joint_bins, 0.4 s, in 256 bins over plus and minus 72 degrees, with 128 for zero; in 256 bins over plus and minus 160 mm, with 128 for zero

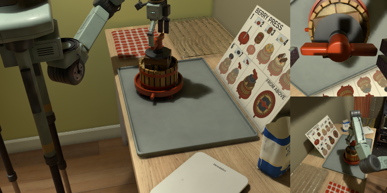R joints -52 114 53 104 -126 -115 -31, 586 -50 233, 0 0 -100, 61 79 0, 120. Torso joints 602. Base. Camera 246 -1202 772, 20 81 -56, 96 -26 -4

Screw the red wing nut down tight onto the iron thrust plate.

144 141 136 113 124 132 125 255 126 128 128 128
